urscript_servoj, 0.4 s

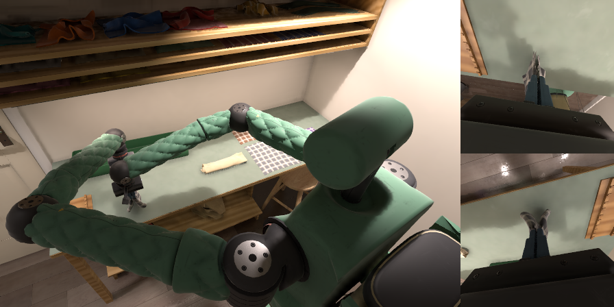R joints 90 -14 -106 73 80 -76 95, 716 403 141, 24 -3 -97, 9 100 -1, 2. L joints 91 49 -106 85 99 -87 -154, 826 391 143, -24 2 -97, -15 -99 1, 3. Torso joints 700. Base. Camera -78 426 1045, 61 -41 -68, -52 -85 4
servoj([1.5699, -0.2445, -1.8468, 1.2719, 1.3894, -1.3213, 1.6627]) # right
rq_move(250) # right
servoj([1.5911, 0.8578, -1.8563, 1.4828, 1.7201, -1.5128, -2.6883]) # left
rq_move(248) # left
set_torso([0.700])
set_base([0.000, 0.000, 0.0000])

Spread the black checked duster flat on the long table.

rq_move(254) # right
servoj([1.5931, 0.8577, -1.8602, 1.4823, 1.7214, -1.5114, -2.6891]) # left
rq_move(245) # left
set_base([0.000, 0.000, 0.0003])
